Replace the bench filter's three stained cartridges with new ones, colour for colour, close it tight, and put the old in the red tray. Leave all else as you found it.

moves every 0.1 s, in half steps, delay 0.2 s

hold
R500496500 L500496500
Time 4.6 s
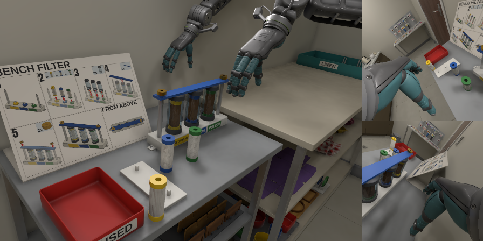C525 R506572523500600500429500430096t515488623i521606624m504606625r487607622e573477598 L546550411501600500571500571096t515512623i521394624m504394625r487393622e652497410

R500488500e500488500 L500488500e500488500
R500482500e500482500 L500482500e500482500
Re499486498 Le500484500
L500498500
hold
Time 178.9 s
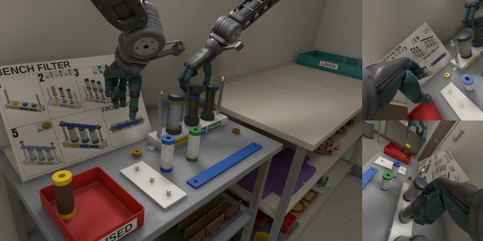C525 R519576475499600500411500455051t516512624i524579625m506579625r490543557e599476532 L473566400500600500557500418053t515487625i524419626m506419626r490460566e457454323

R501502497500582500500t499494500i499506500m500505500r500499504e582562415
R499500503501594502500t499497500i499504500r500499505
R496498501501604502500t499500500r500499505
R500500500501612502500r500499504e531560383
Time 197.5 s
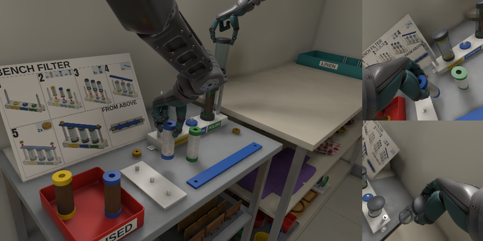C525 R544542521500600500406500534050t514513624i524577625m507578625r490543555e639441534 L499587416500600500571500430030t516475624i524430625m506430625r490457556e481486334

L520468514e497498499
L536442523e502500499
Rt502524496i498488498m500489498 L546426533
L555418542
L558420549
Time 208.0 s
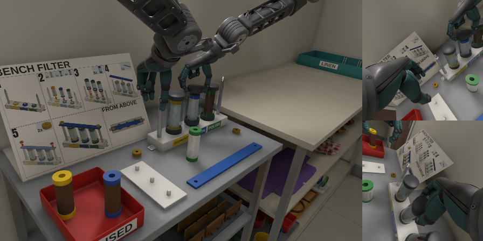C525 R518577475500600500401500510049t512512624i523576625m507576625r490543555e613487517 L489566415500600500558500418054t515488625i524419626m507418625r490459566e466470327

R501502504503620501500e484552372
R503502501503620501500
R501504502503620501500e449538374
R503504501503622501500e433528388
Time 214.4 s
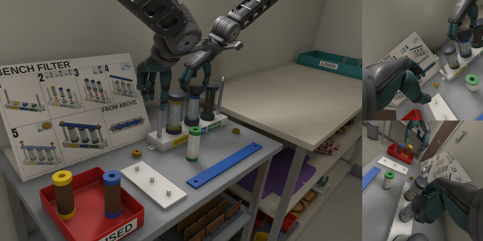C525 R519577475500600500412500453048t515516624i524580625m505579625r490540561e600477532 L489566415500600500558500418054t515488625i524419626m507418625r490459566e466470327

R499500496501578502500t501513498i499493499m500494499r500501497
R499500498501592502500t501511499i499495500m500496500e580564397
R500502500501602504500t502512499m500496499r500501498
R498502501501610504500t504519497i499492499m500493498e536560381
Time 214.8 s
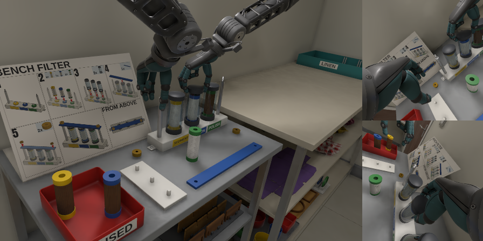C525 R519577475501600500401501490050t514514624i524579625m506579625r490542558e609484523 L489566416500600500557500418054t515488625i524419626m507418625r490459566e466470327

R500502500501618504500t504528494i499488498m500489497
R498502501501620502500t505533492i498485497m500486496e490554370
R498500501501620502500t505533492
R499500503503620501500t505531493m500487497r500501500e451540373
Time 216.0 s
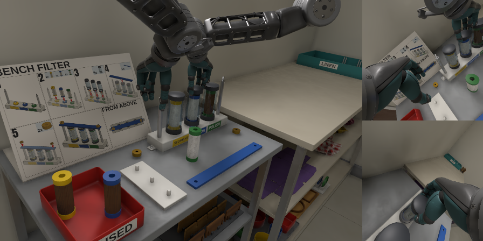C525 R520578475500600499550501586050t514513624i524579625m506579625r490543556e596505460 L489566415500600500558500418054t515488625i524419626m507418625r490459566e466470327

R499502503502428499500t501493500i500508500m500508500r500499502
R501502504501402497500i500505500m501507500r500499505
R502500499499388498500t501497500i500502500m501503500r500499505e575488603
R500498500499382498500t501501500r500499505
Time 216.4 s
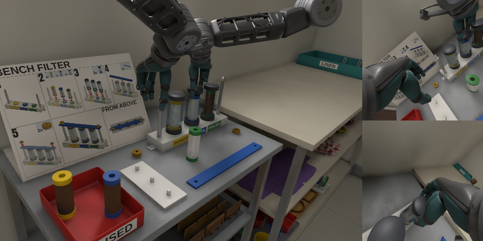C525 R520578476500600500520500598063t514508624i524586625m506585625r490543557e599505464 L489566415500600500558500418054t515488625i524419626m507418625r490459566e466470327

R499500503499382498500m500499500r500499504
R500500500497382499500r500498504e545458626
R500500500497382499500t500501500
R500498500498382501500e509442628
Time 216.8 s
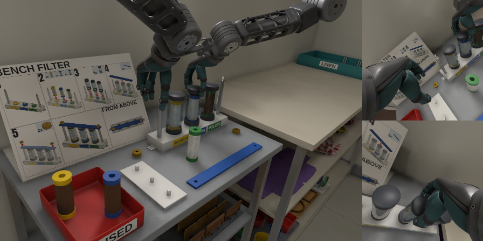C525 R519578476501600501442500582064t515507624i524586625m507586625r490541564e613501486 L489566415500600500557500418054t515488625i524419626m507418625r490459566e466470327

R499498498498384501500
R498498501497390499500
R496500501497398499500t500506500i500495500m500495500e440438611
R496498501497408499500
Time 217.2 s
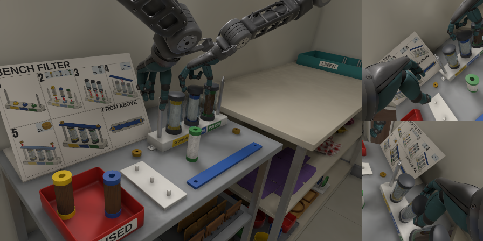C525 R519577475500600501401500513064t515507624i524586625m506586625r490540566e616491511 L489566415500600500558500418054t515488625i524419626m507418625r490459566e466470327

R498498505497430499500t500505500i500495500m500495500
R499498503497486499500t500504500i500495500m500495500
R497502499498542501500t500501500i500499500m500499500e542530457
R502502495498580501500t500519497i499491499m500492498r500500499
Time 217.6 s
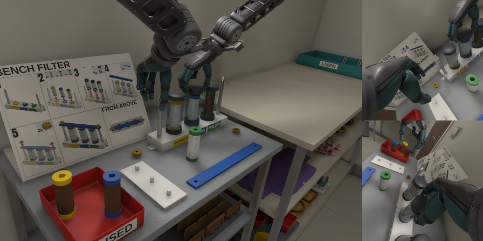C525 R519577475500600501409500458054t515512624i524581625m506581625r490540566e603479530 L489566416500600500558500418054t515488625i524419626m507418625r490459566e466470327

R500502500500596500500t504537491i498482497m499484495r500500497e567560402
R499502503501608502500t506548484i498476495m499478493
R497500503503616501500t505544485i498478495r500500497e528562382
R499500503503620501500t505542486i497478495m500479494r500500497
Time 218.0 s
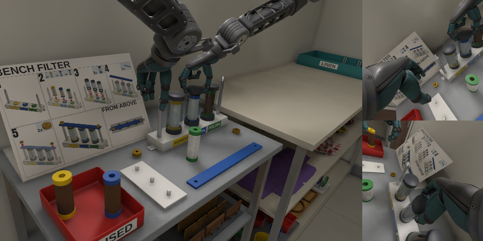C525 R519577475501600499401501511049t514515624i524579625m506579625r490540564e613487517 L489566415500600500558500418054t515488625i524419626m507418625r490459566e466470327

R497500503503620503500t504536490i497481497m500482496e482554373
R497500503503622503500t503529493i498485498m500486497r500501497
R498502505503622501500t503521496i498489499m500490498e447538375
R499502504503622501500t502516498i499492499m500493499r500501497e431530391
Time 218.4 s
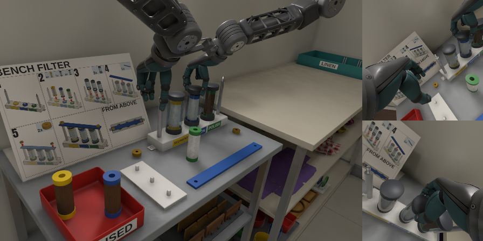C525 R520578475500600499440501580049t515515624i524579625m506578625r490540560e616499493 L489566415500600500558500418054t515488625i524419626m507418625r490459566e466470327

R499502504503620501500t502512499i499495499m500495499
R499502503503610501500t502510499i499496499m500496499r500501498e423510415
R500502500503594501500t503512499i499496500r500501499
R501500502503562501500t501505500i500498500m500498500
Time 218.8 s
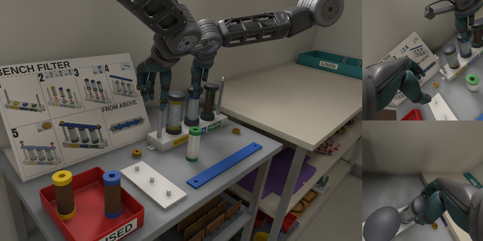C525 R520578475500600499518501598050t514513624i524578625m506578625r490541557e604505470 L489566415500600500558500418054t515488625i524419626m507418625r490459566e466470327

R501500502502530499500t500499500i501500500m500500501r500499501
R499500503502488499500t500497500i500502500m500502500
R499502503502452499500t500496500i500504500m500504500
R501500502500418500500t501494500i499506500m500507499r500499503e558500567
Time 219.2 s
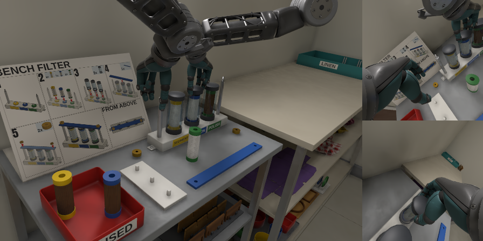C525 R520578475500600500551500586053t514511624i525579625m506579626r490541557e594505461 L489566415500600500558500418054t515488625i524419626m507418625r490459566e466470327

R501500502499396498500t501497500r500499505
R501500502499384498500r500499506
R499500498499382498500t500501500r500500505e563472618
R497498499499382498500
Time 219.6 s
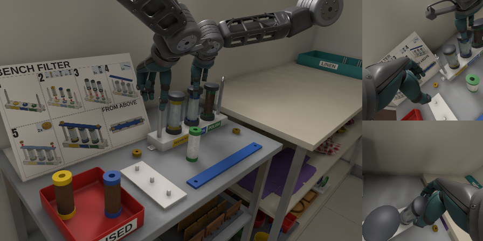C525 R520578476500600500494500600064t515506624i524585625m506586625r490540561e604505472 L489566415500600500557500418054t515488625i524419626m507418625r490459566e466470327

R498498501500382500500t500501500r500500502
R500500500498382501500r500500501e523448624 L500500500
R500500500497382499500
R497498503497386499500e479440620
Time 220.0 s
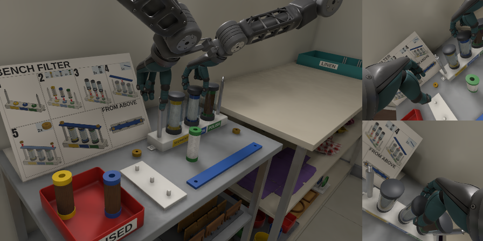C525 R519578476500600501422500563064t515507624i524586625m506586625r490540565e615498495 L489566415500600500558500418054t515488625i524419626m507418625r490459566e466470327

R497496499497392499500
R497498499497402499500t500505500i500495500m501495500e433436604
R496498499497412499500
R497498503497432499500t500505500i500495500m500495500
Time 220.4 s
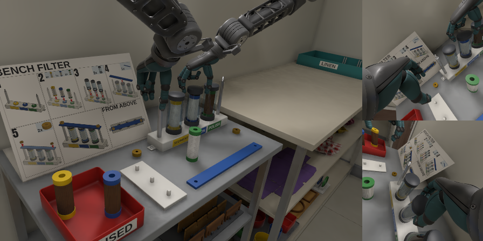C525 R519578475500600501401500490063t515508624i524585625m506586625r490540566e612487519 L489566415500600500558500418054t515488625i524419626m507418625r490459566e466470327

R498498505497464499500t500505500i500495500m500495500
Ri501500500
Rt500515498i499492499m500494499r500500499
R500500500500500500500t502533492i498483497m499486496r500500497
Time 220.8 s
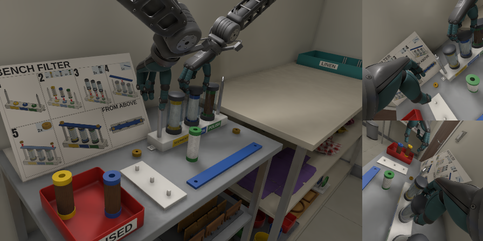C525 R519577475500600500412500453053t516513624i524581625m506580625r490540566e598476533 L489566415500600500558500418054t515488625i524419626m507418625r490459566e466470327

Rt504546484i498475495m499478493
Rt503541487i498477495m500481494r500500497
Rt503538489i498477496m500481495r500500497
Rt502532492i498482497m500484496
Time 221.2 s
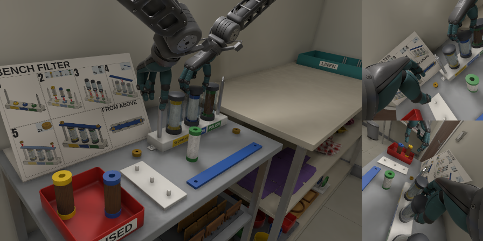C525 R519577475500600500412500453048t516516624i524580625m506579624r490540563e598476533 L489566415500600500557500418054t515488625i524419626m507418625r490459566e466470327

Rt501524495i499486498m500488498r500501497
R497500499t500517497i499490499m500492499
Rt500512498i499492499m500494499r500501497
Rt499510499i499494500m500496500
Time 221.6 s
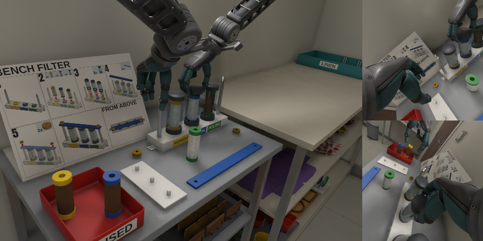C525 R519577475500600500412500453049t516515624i524580625m506579625r490541559e597476533 L489566415500600500558500418054t515488625i524419626m507418625r490459566e466470327

Rt499509500m501497500r500501498
Rt500514498i499493499m501495499r500502499
R500500500500504500500t501521497i499490499m500492498r500501500
R499500498500526500500t502532492i498485497m500487496
R499500498500552500500t502534491i498483497m500486496e568546446
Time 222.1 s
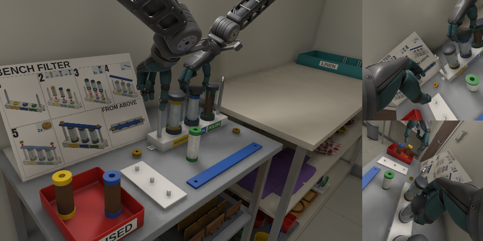C525 R519577475500600500412500453051t515513625i524579626m506578625r490542556e597476533 L489566415500600500558500418054t515488625i524419626m507418625r490459566e466470327

R499500498501576502500t503533492r500500499e577556424
R499500498501594502500t504531493i498485498m500487497
R497500499501606502500t504527494i498486498m500489497e555562393
R498500501501614504500t504523496i498489499m500491498
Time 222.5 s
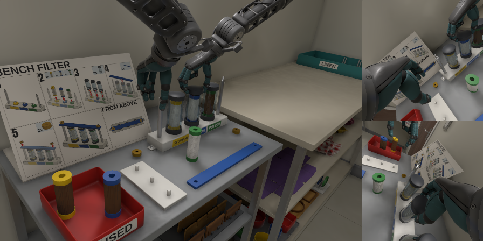C525 R519577475501600500402501482049t514514624i524579625m507578625r490543556e608483524 L489566416500600500557500418054t515488625i524419626m507418625r490459566e466470327

R498500501501618504500t504519497i499491499m500493498r500501500e508560380
R498500501501620504500t504517498i499493499m500494499
R496500501503620501500t503515498m500494499
R496502499503620501500t504518498i499492499e451542375
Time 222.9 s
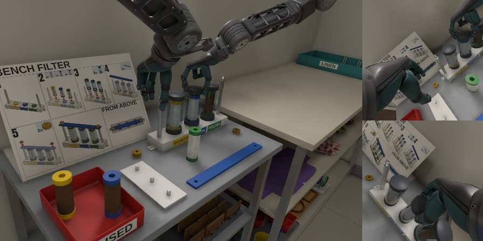C525 R519578475500600499417501555050t514514624i524579626m507578625r490543556e616495502 L489566415500600500558500418054t515488625i524419626m507418625r490459566e466470327

R496502499503620501500t504524496i498490499m500492498
R496500501503618501500t505528494i498488498m500490497e423522402
R496500501503610501500t506529494i498487498m500489497
R496500501503596501500
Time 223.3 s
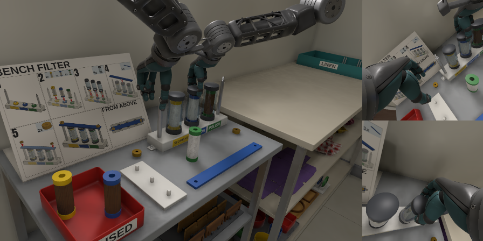C525 R520578475500600499485501599050t514513624i524578625m506578625r490544556e608504477 L489566415500600500558500418054t515488625i524419626m507418625r490459566e466470327

R496500501503568501500t503515498i499494499m500494499
R497500503502536499500t499500500i501500500m501500500
R497500503502496499500t500497500i500502500m500502500e500502511
R497500503500458500500t501496500i500504500m500504500e527502539
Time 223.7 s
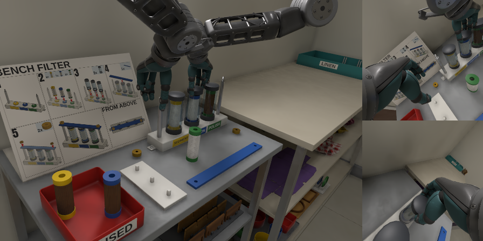C525 R520578475500600500548500588050t514514624i523579625m506578625r490544556e595505463 L489566415500600500558500418054t515488625i524419626m507418625r490459566e466470327

R497500503500424500500t502495500i500507500m500506500r500499502
R499500503500400500500i500505500m500506500r500499505
R500500500500386500500t501498500m500503500r500499505e571484604
R502500499499382498500t501500500r500499505
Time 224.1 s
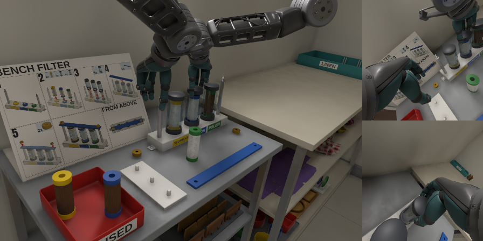C525 R519578476500600500527500596059t514509624i524583626m506583625r490543556e599505468 L489566415500600500558500418054t515488625i524419626m507418625r490459566e466470327

R500500500499382498500r500499505
R499500498499382498500r500498504e539454622
R500498500500382500500r500499503
R499498503497382499500
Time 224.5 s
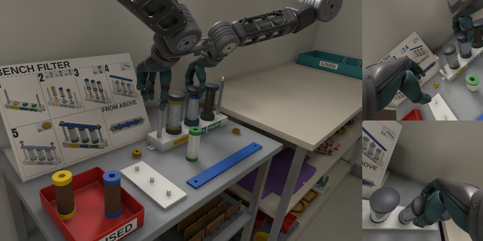C525 R519578476501600500449500586063t515507624i524586625m506586625r490542563e612501489 L489566415500600500557500418054t515488625i524419626m507418625r490459566e466470327

R500500500497384499500e487440617
R496498499497390499500
R496498499497398499500t500506500i500495500m500495500e436436606
R496498499497410499500
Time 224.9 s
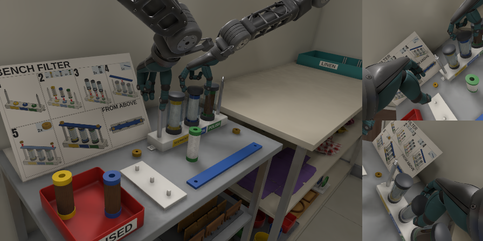C525 R519578475501600501402500521063t515507624i524586625m506586625r490541566e614490513 L489566415500600500558500418054t515488625i524419626m507418625r490459566e466470327

R497498503498436501500t500506500i500495500m500495500
R499498503498492501500t499500500i500495500m500495500
R499500498497548499500t500503500i500499500m500499500e548534455
R501502497497586499500t500523497i499490499m500491498r500500498e571558420
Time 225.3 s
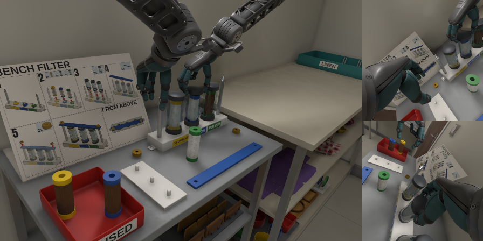C525 R519578475500600501408500461054t516512624i524581625m506581625r490541566e601478531 L489566416500600500558500418054t515488625i524419626m507418625r490459566e466470327

R499502503501604502500t504541489i498482497m499483495r500500497e563562401
R499502503501614504500t505548483i498476495m499478493r500500497
R497500503503618503500t505544485i498478495m499479493r500500497e522564382
R497500503503620501500t505541487m500479494r500500497
